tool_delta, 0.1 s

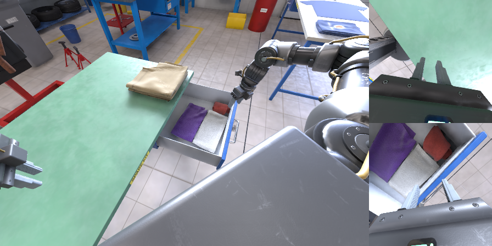R 272 553 534, -14 99 7, 84 8 54, 57. L -377 365 97, 0 100 0, -50 0 87, 28. Base. Head -30 54. Camera 1365, 0 81 59, 100 0 0

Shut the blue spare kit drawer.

R480501497504503515497 L500500500 B500500500
